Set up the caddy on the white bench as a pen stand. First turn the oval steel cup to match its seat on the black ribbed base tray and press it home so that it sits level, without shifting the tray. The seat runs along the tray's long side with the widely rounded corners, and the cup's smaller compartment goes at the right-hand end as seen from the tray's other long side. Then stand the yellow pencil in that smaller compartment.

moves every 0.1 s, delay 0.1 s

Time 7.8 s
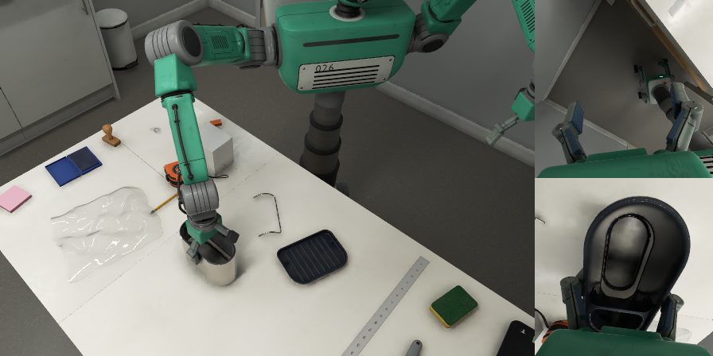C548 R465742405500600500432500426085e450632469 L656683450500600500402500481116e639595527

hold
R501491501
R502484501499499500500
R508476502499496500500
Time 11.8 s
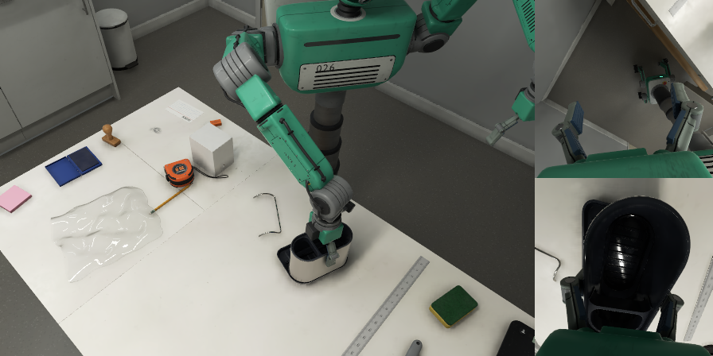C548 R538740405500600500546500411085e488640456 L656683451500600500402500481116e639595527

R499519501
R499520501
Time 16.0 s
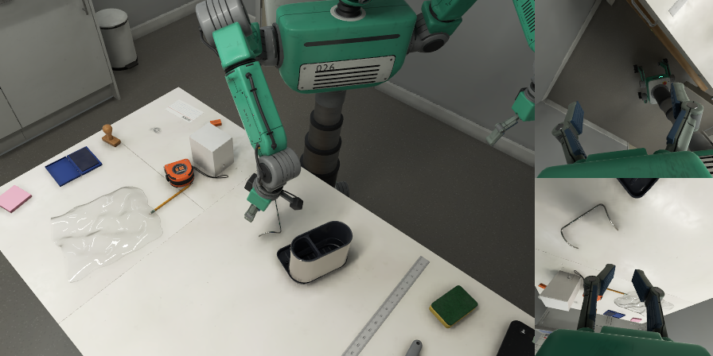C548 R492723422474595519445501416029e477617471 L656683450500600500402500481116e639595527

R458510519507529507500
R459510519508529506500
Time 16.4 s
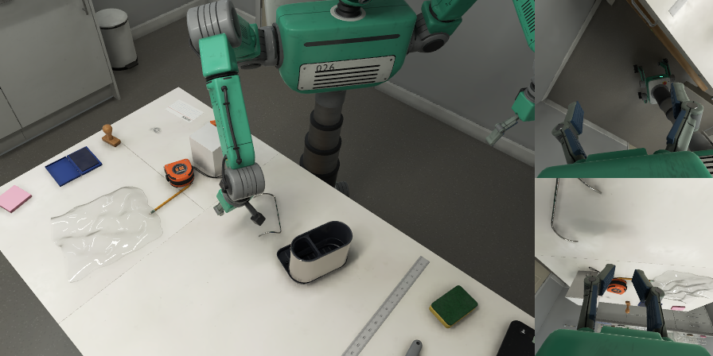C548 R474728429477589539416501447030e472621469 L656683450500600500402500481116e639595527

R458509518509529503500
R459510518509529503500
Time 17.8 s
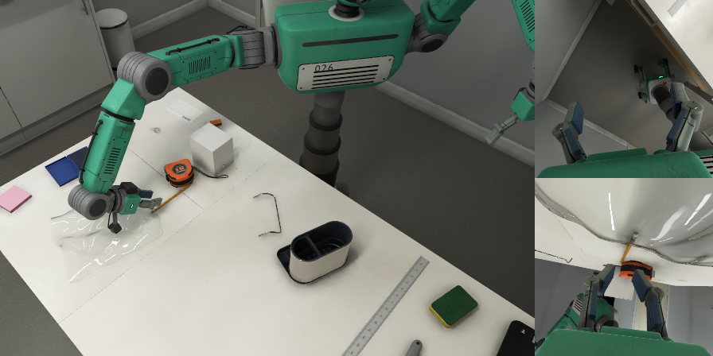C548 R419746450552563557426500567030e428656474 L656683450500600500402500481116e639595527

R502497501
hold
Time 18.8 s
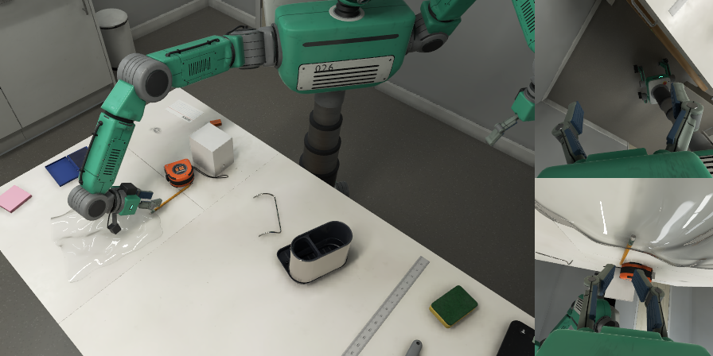C548 R420746450552564557426500567030e428656474 L656683450500600500402500481116e639595527

R501506502
R501512502
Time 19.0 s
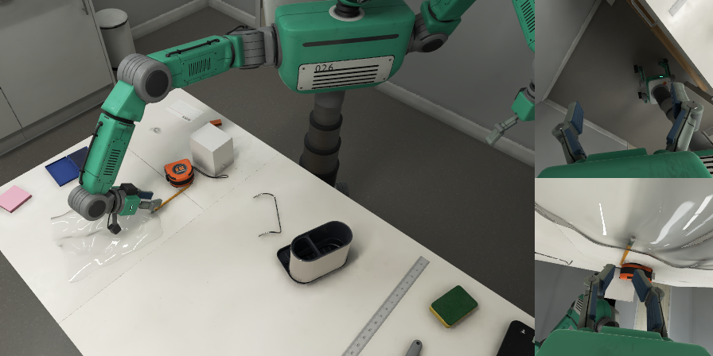C548 R420747450552564557426500567030e428656474 L656683450500600500402500481116e639595527

R502516502
R502517502
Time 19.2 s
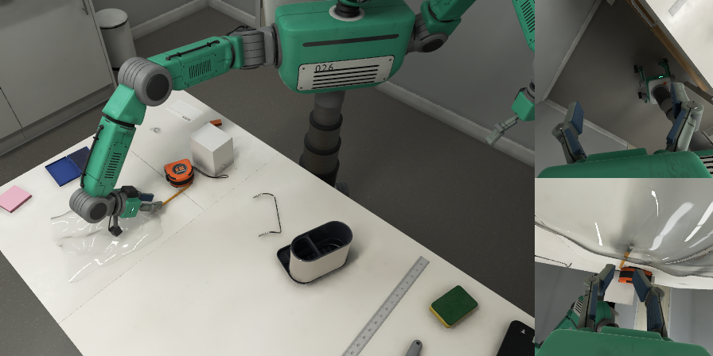C548 R420750450552564557426500567030e428658473 L656683450500600500402500481116e639595527

R502514502
R501509502
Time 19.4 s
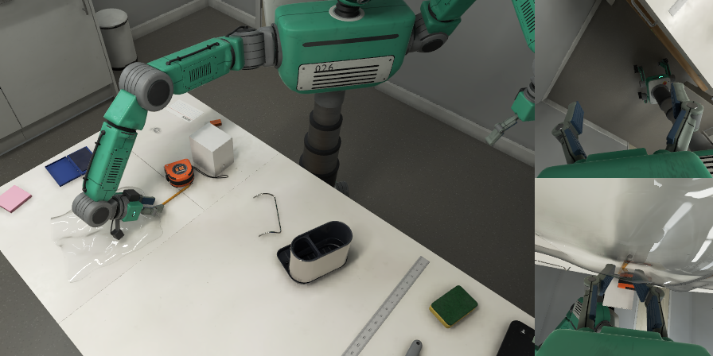C548 R420755450552564557426500567030e428663472 L656683450500600500402500481116e639595527

R501504502500501500471
R501502502
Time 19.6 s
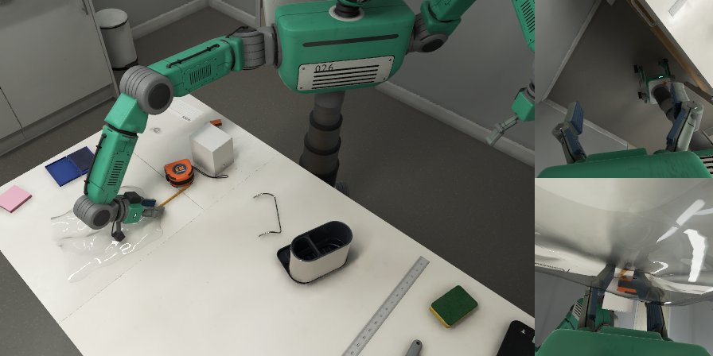C548 R420756451552563557426500567030e428664471 L656683450500600500402500481116e639595527

hold
hold
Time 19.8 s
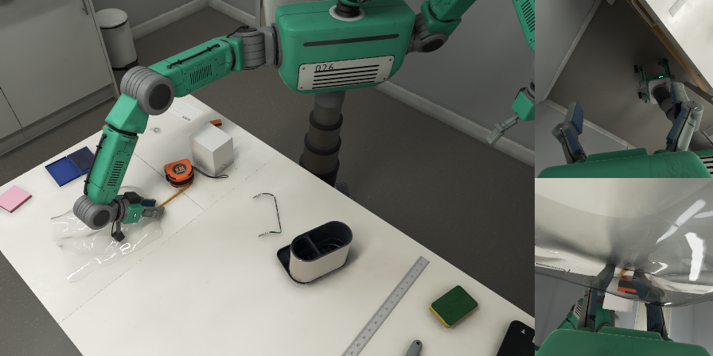C548 R420756450552563557426500568030e428664471 L656683450500600500402500481116e639595527

hold
hold
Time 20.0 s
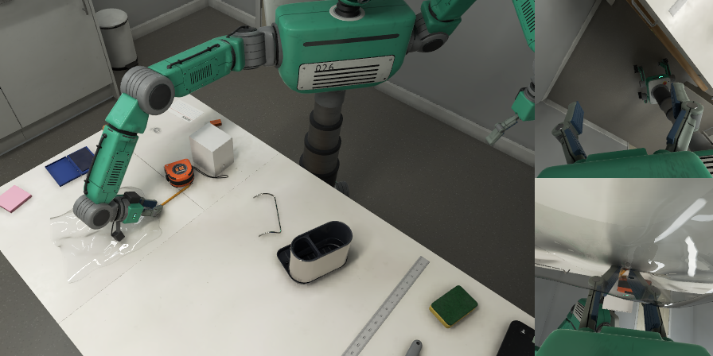C548 R420756451552563557426500568008e428664471 L656683450500600500402500481116e639595527

hold
hold
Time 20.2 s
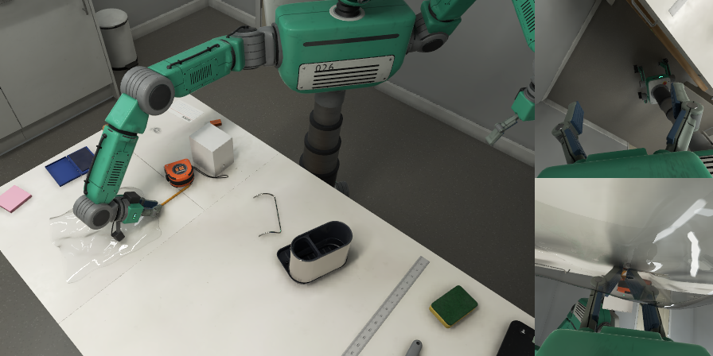C548 R420756451552563557426500568008e428664471 L656683450500600500402500481116e639595527

Re496504503
Re489506509
Re485508512
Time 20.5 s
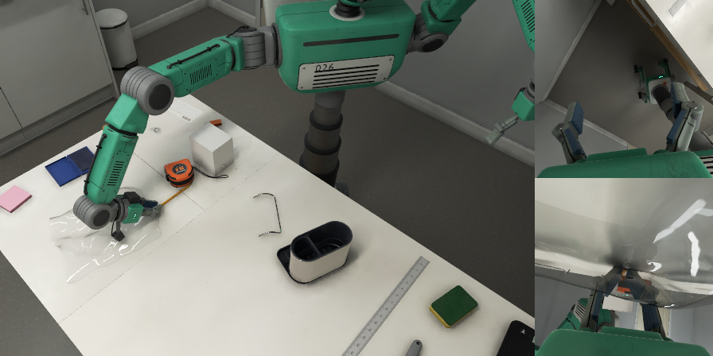C548 R420756451552563557426500568008e426665473 L656683450500600500402500481116e639595527

Re483509516
Re484510515
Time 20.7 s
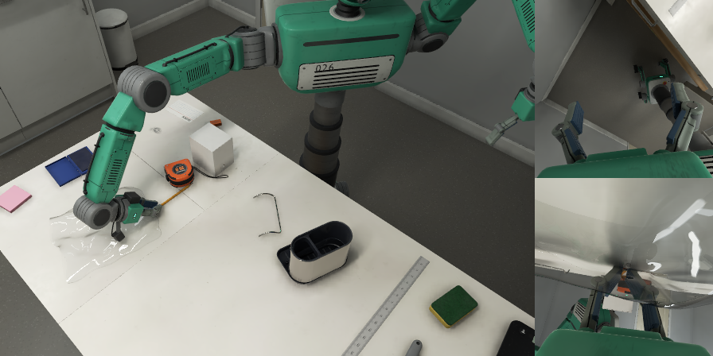C548 R420756451552563557426500567008e423666476 L656683450500600500402500481116e639595527

R501502501499500500500e485512515
Re487512514
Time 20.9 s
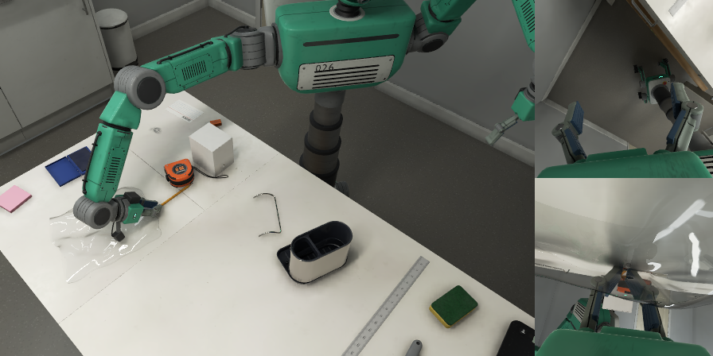C548 R420756451552563557426500567008e420668479 L656683450500600500402500481116e639595527

Re488513513
Re488515513
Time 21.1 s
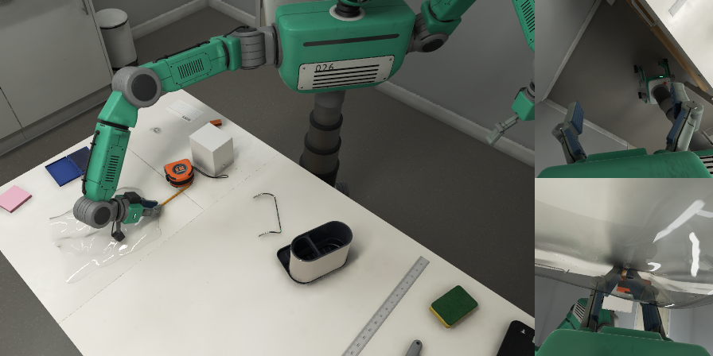C548 R420756451552563557426500567008e418669481 L656683451500600500402500481116e639595527

Re490514512
R502500501
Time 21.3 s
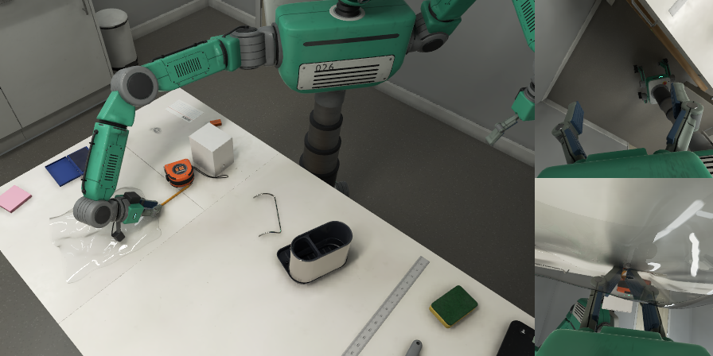C548 R420756451552563558426500567008e416671484 L656683450500600500402500481116e639595527

R504498501
R510493502
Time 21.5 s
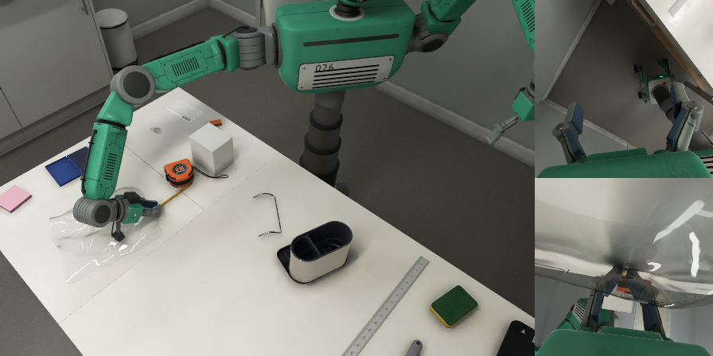C548 R420756451552563557426500567008e414672486 L656683450500600500402500481116e639596527

R517487503
R525477502499500501500e492488515
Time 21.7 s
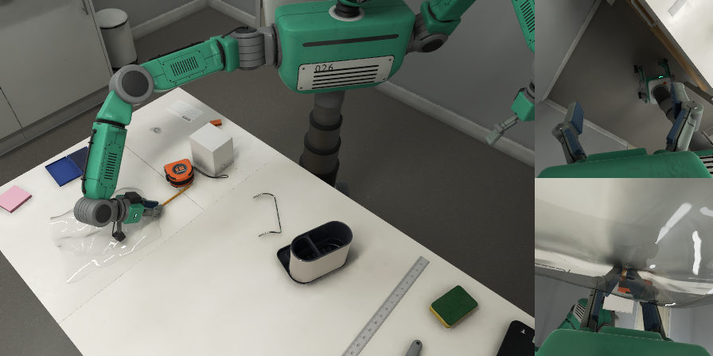C548 R421756451552564557426500567008e413672487 L656683450500600500402500481116e639596527

R531468498498501502500
R535459493496502504500
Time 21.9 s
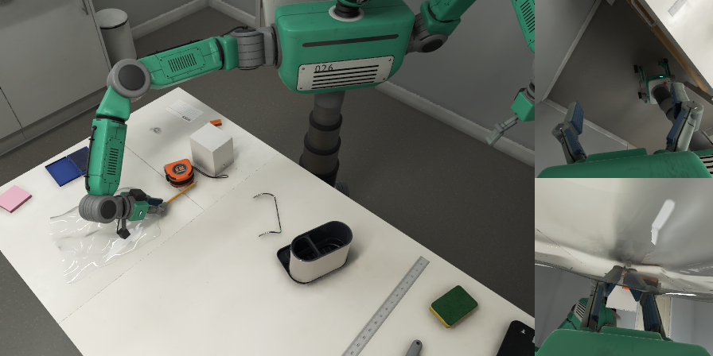C548 R428751451551565556426500567008e410668492 L656683450500600500402500481116e639596527

R537453489494502506500
R539452486491503509500
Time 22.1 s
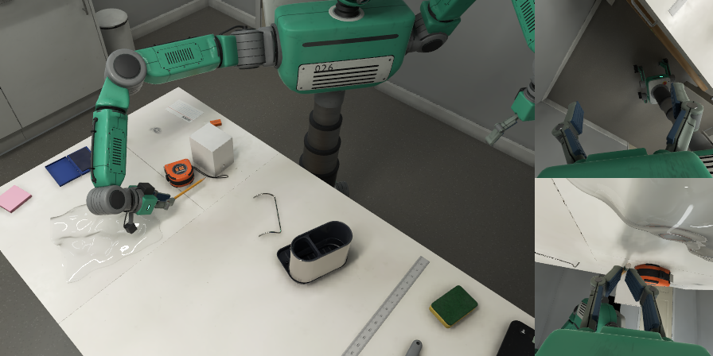C548 R433745449551567554427500568008e409666494 L656683450500600500402500481116e639595527

R541453484488505513500e496483514
R541455484486506515500e499482509
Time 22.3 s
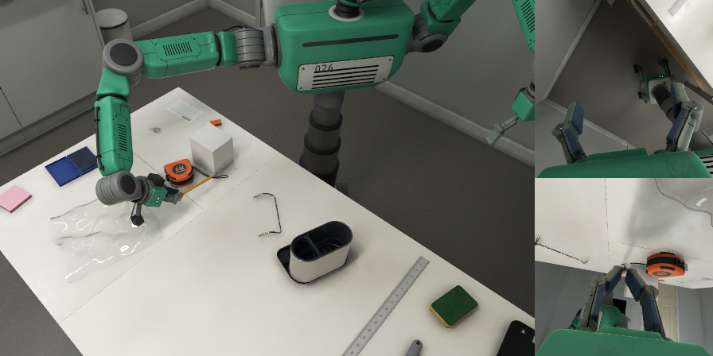C548 R443733445546576547429499570008e407660500 L656683450500600500402500481116e639595527

R541455483485506515500e504477503
R541455483485506516500e510469497
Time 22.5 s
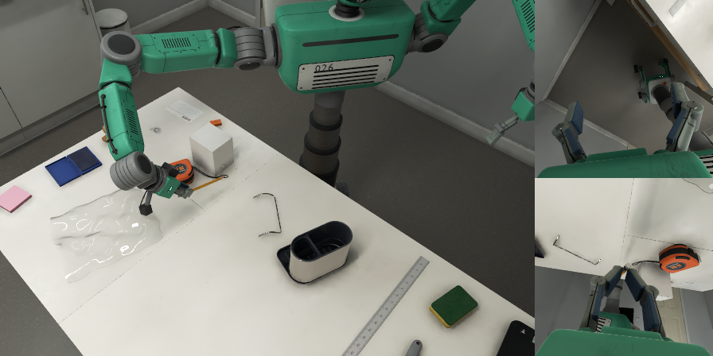C548 R449726443540583539431499572008e407658501 L656683450500600500402500481116e639595527

R542455483485506516500
R542454483484506516500
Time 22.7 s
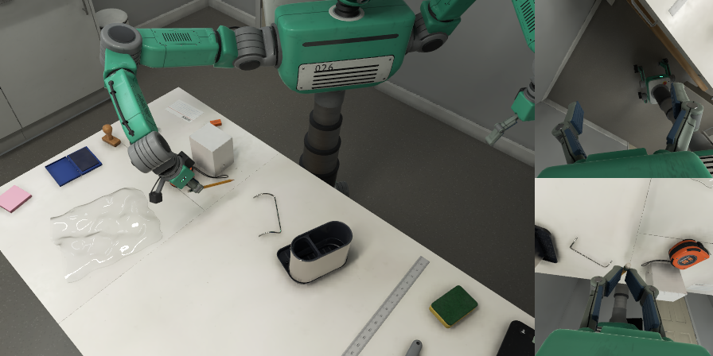C548 R458717439532591528434499575008e408652501 L656683450500600500402500481116e639595527

R542454483484506516500e527457487
R542455483484506516500e533456486
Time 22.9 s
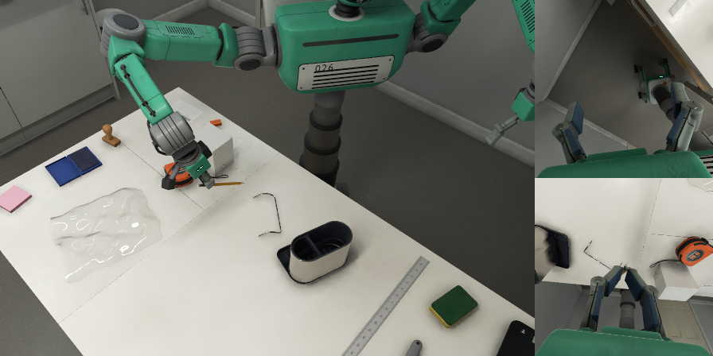C548 R466708435522596517437500578008e413643499 L656683450500600500402500481116e639595527

R542459483485505516500e541453485
R545467481484505518500e552450482
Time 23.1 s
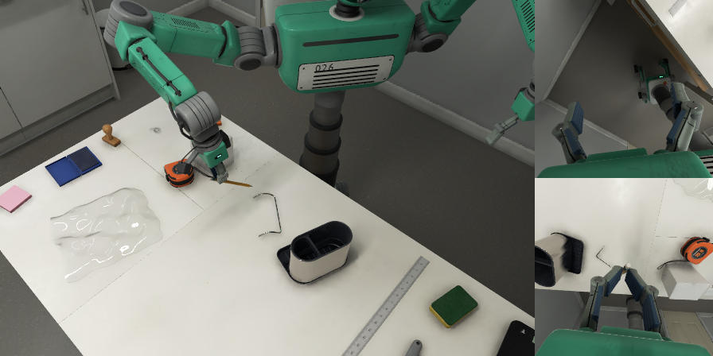C548 R477697431507600502441503581008e424628496 L656683450500600500402500481116e639595527

R549476480484506519500e563453478
R553487478484506520500e576458475
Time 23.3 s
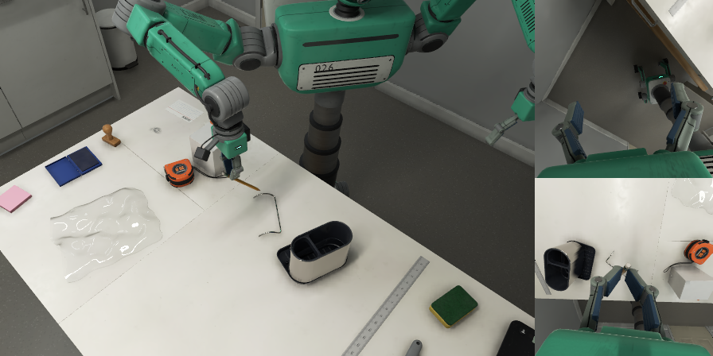C548 R484692428498600494443504582008e430623494 L656683450500600500402500481116e639595527

R556495477484506521500e587466473
R558499476484505522500e596476474
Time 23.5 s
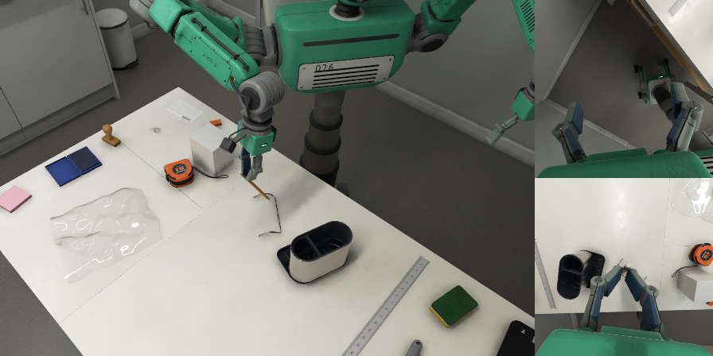C548 R497689422479596481447505585008e454610487 L656683450500600500402500481116e639595527

R557499476483505522500e600488477
R554499477484505522500e599500481
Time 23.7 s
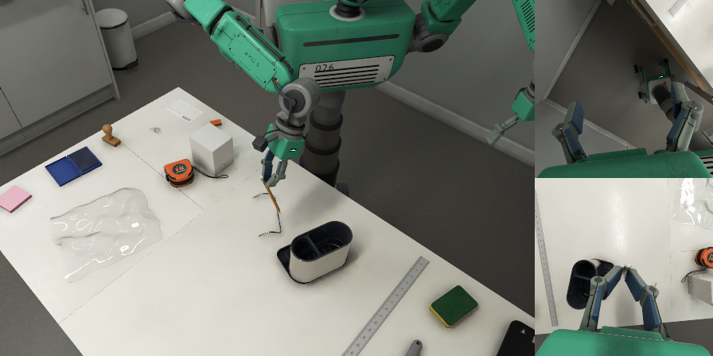C548 R509689417464589471449507586008e475607482 L656683450500600500402500481116e639595527

R551499479485505520500e598509488
R542499483488504516500e579514493
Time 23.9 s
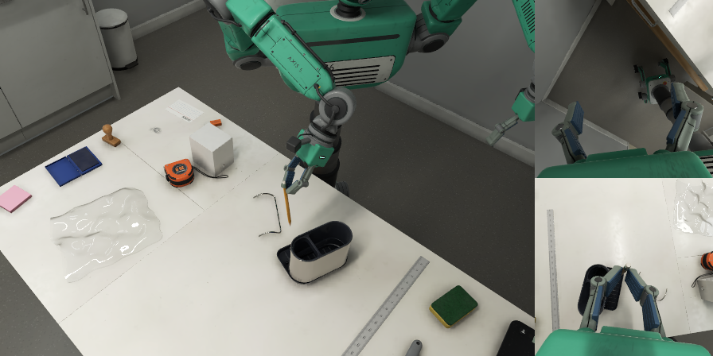C548 R521689412449578464451509587008e495608480 L656683450500600500402500481116e639595527

R528499489491503511500
R513498495495501506500
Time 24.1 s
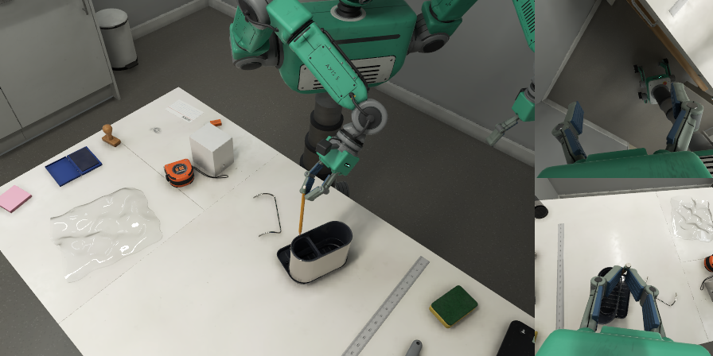C548 R528690409442571460453510587008e502609480 L656684450500600500402500481116e639595527

R502499499498500502500
hold
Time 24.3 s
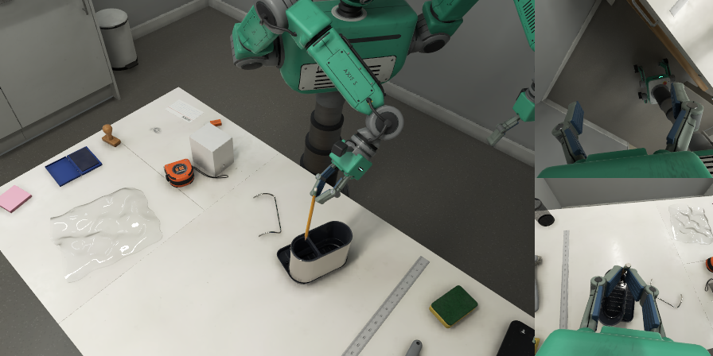C548 R532690408438566458453511588008e509611480 L657684450500600500402500481116e639595527

R496499501
hold
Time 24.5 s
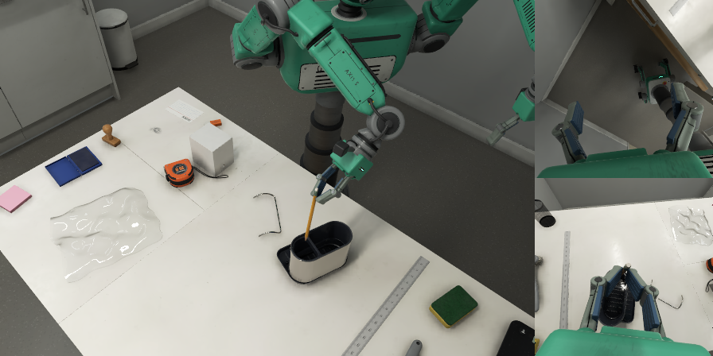C548 R531690408438566458453512587008e509611480 L656683450500600500402500481116e639595527

hold
hold
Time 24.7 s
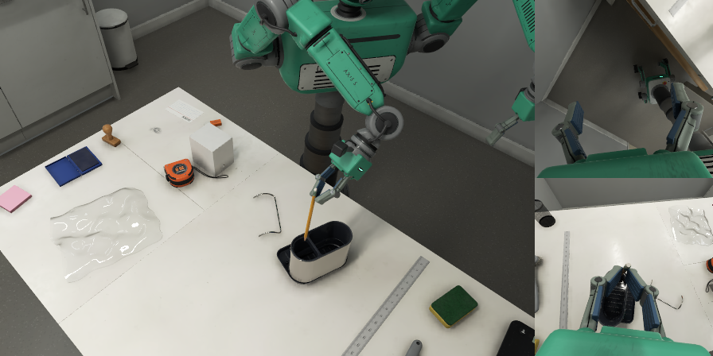C548 R531690408438566458453512587008e509611480 L656683450500600500402500481116e639595527

R497499501
hold
hold
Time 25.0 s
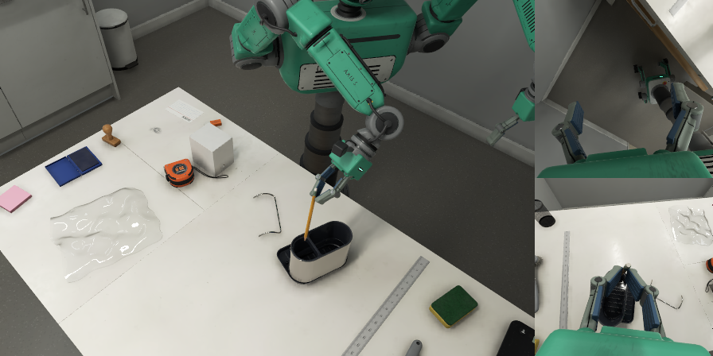C548 R531690408438566458453512587008e509611480 L656683450500600500402500481116e639595527

hold
R498503501
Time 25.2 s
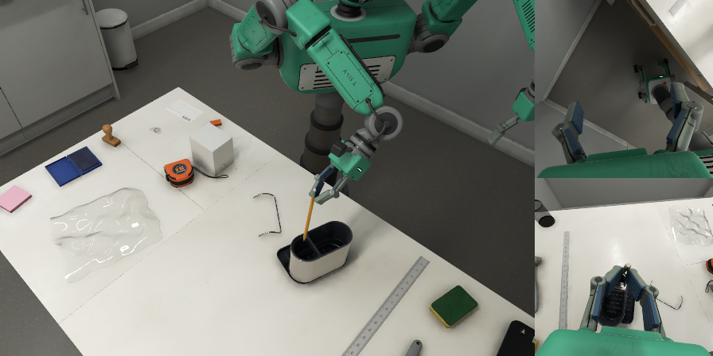C548 R531690408438566458453512587008e509611480 L656683450500600500402500481116e639595527

R498510501
R499522502
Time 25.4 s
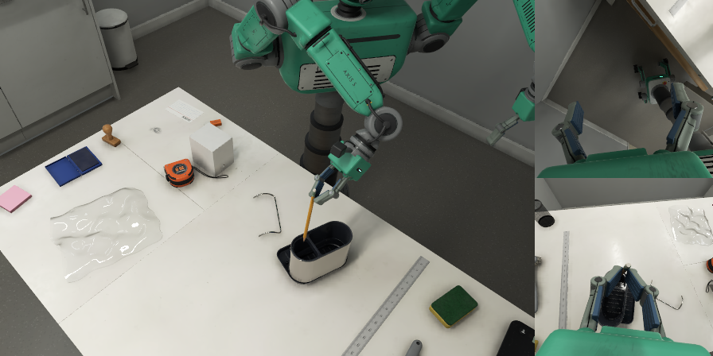C548 R531691408438566458453512587008e509611480 L656683450500600500402500481116e639595527

R499532503e508516487
R499541503e509520484
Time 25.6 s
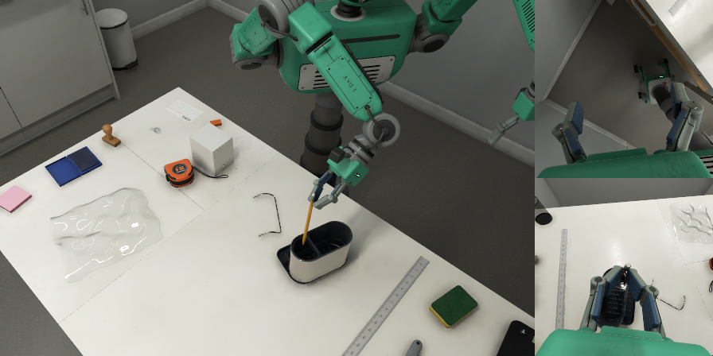C548 R531698408438566458453512588008e511614477 L656683450500600500402500481116e639595527

R498545503e511523483
R498545504e512524484
